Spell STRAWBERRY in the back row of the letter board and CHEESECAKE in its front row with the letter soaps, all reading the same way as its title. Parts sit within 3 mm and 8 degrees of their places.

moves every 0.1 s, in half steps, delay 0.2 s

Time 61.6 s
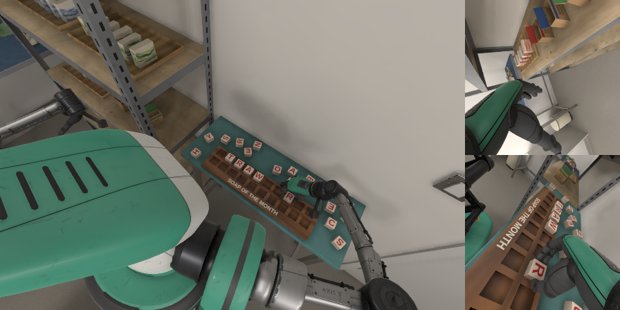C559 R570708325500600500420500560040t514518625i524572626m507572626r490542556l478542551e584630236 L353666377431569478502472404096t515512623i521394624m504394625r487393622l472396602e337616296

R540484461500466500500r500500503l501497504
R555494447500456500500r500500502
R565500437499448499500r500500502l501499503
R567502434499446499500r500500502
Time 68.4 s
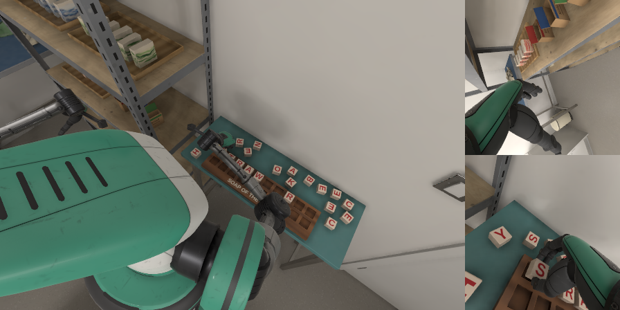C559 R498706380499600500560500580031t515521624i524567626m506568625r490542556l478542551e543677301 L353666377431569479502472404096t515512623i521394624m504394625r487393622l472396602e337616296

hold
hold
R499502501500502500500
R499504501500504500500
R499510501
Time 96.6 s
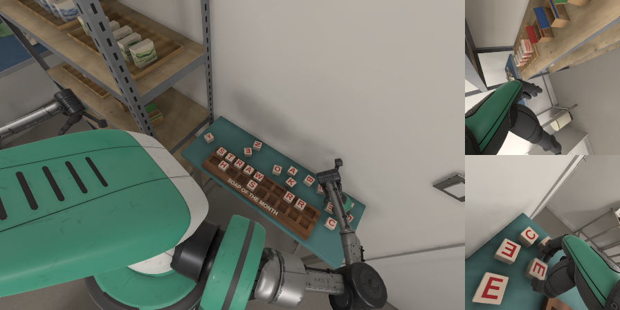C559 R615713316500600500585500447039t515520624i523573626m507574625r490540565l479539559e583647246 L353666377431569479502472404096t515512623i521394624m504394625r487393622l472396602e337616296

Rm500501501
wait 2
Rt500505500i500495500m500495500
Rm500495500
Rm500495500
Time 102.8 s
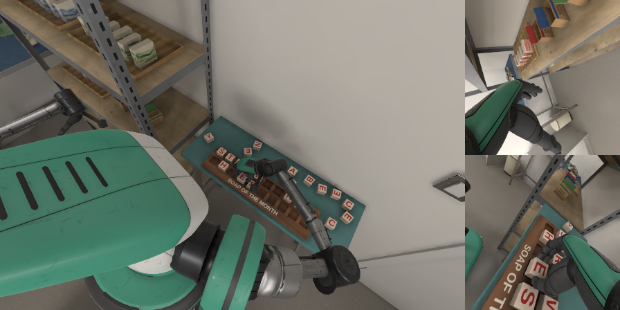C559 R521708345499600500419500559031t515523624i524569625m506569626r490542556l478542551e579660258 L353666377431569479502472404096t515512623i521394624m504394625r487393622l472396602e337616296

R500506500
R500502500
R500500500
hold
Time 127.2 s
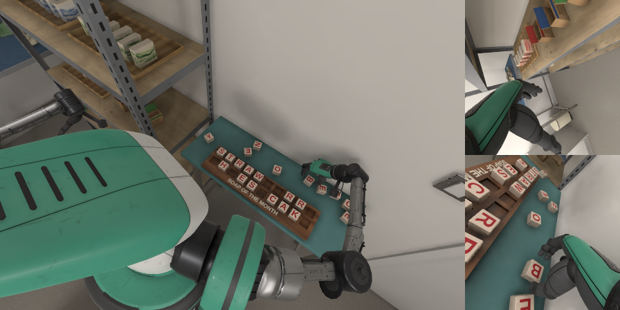C559 R597710347504600505427500568052t515513625i524580626m506580626r490540566l479539559e582654255 L353666377431569479502472404096t515512623i521394624m504394625r487393622l472396602e337616296

R500502500t500505500i500493500m500494500
Rt500505500i500493500m500494500
Rt500505500i500493500m500494500
R500498500t500500499m500494500
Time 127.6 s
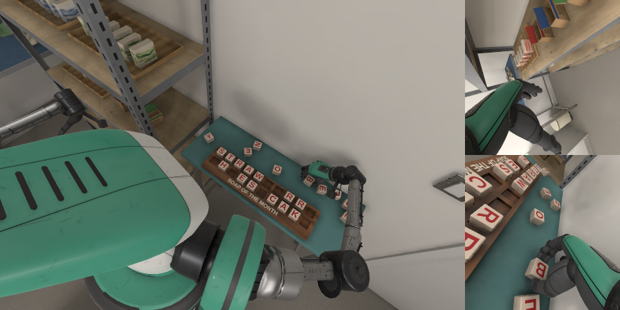C559 R596714347504600505427500568036t515520625i524571626m506571626r490540566l479539559e581655256 L353666377431569479502472404096t515512623i521394624m504394625r487393622l472396602e337616296

R500488500t501506499i499496499m500498499
R500474500t501513497i499495498m500496498r500500497l500500498
R500458500t502519496i499494498m500495497
R499448499500498500500t501517497i499493498l501500497
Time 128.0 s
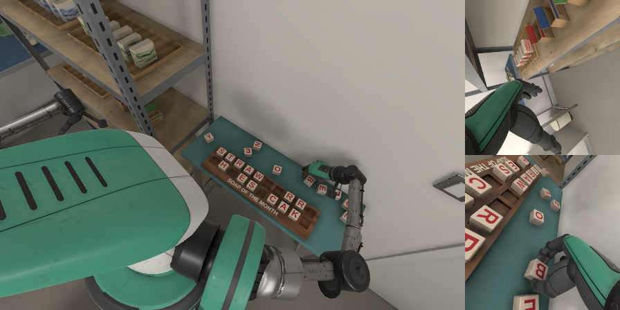C559 R596713347504600505427500568033t515519625i524567626m506568626r490540566l479539559e581655256 L353666377431569478502472404096t515512623i521394624m504394625r487393622l472396602e337616296

R490448499500488500500t501516497i499491498m499493498r500500497
R479458496500478500500l501501498
R463472495500462500500r500500497l500500498
R452484493500450500500
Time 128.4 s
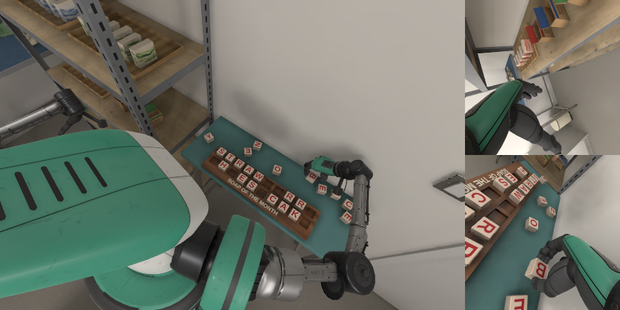C559 R595703347504600505423500564031t515522624i524568626m506568625r490540562l479539556e582652255 L353666377431569479502472404096t515512623i521394624m504394625r487393622l472396602e337616296

R442494492499442499500m500493497r500501497l500500498
R437500491499438499500
R437500491500436500500
R437502491500436500500r500501498l500501498
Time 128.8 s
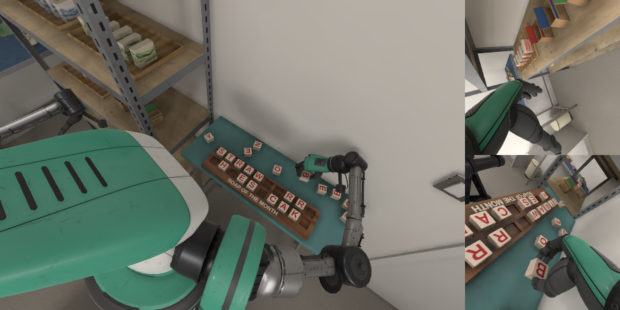C559 R585700345503600506406500534031t515522624i524568626m506568625r490540559l479540554e582653259 L353666377431569479502472404096t515512623i521394624m504394625r487393622l472396602e337616296

R439500492500436500500
R437500491499436499500
R437500491499436499500r500501499l500501499
R437500491500436500500e494498536
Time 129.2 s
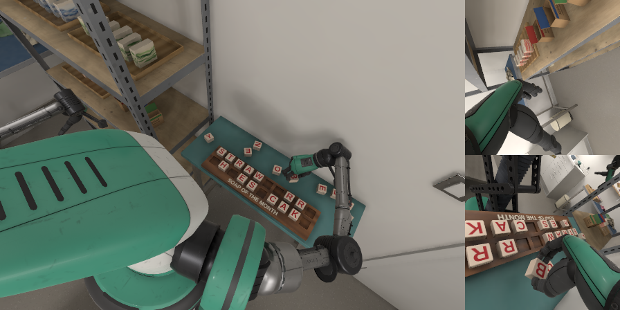C559 R573700343499600507401500489031t515522624i524567626m506568625r490541557l478541552e580656265 L353666377431569479502472404096t515512623i521394624m504394625r487393622l472396602e337616296

R437500491499436501500e501482534
R440498491500438500500r500501499e504470534
R445500492500442500500e501472534
R449502493500448500500e498474531
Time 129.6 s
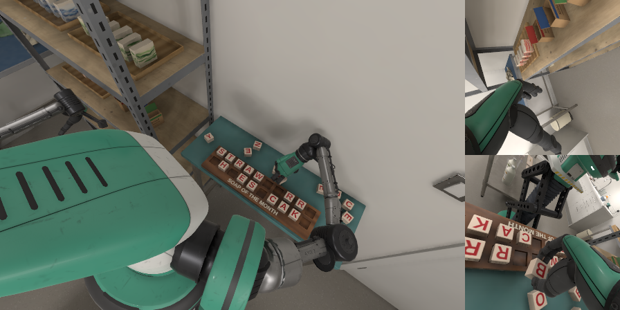C559 R560700341497600506416500446031t515522624i524567626m506568625r490542556l478542551e579655272 L353666377431569478502472404096t515512623i521394624m504394625r487393622l472396602e337616296

R462514494499462501500e498484526
R476522496500476500500e499488516
R489526498500488500500e497498509
R496522499e497502506
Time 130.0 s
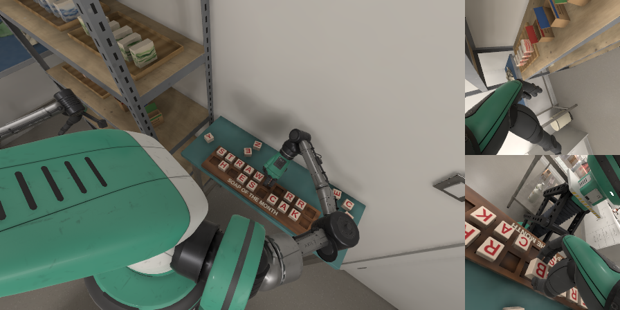C559 R552701340495600505436500423031t515522624i524567626m506568625r490543556l478542551e579650279 L353666377431569479502472404096t515512623i521394624m504394625r487393622l472396602e337616296

R501518499
R500510500
hold
R500500500
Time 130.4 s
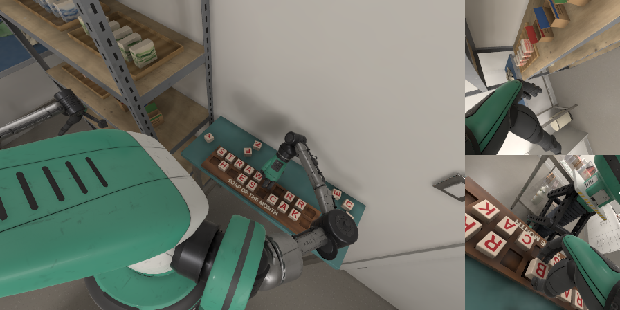C559 R550706340495600504441500420031t515522624i524567626m506568625r490543556l478542551e578650280 L353666377431569478502472404096t515512623i521394624m504394625r487393622l472396602e337616296

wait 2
R501502499
R500508497
R500512497
R500514500
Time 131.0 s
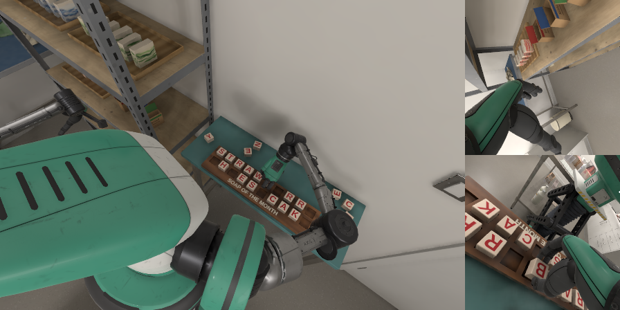C559 R550707340495600504440500420031t515522624i524567626m506568625r490543556l478542551e578651280 L353666377431569479502472404096t515512623i521394624m504394625r487393622l472396602e337616296

R500514500
R500514500
hold
hold
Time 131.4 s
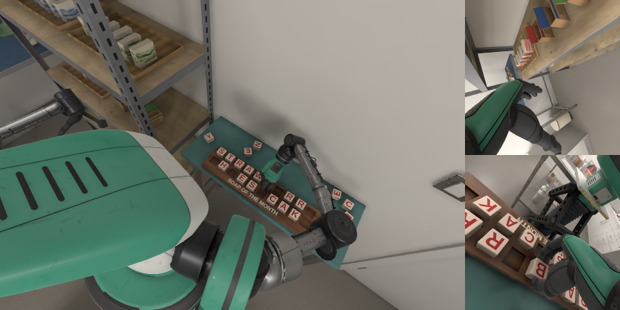C559 R550709340494600504441500420031t515522624i524567626m506568625r490543556l478542551e578651280 L353666377431569479502472404096t515512623i521394624m504394625r487393622l472396602e337616296

hold
R500502500t501508499i499496499m500497499
Rt499500500i500499500m500499500
Rt500499500i500501500m500501500
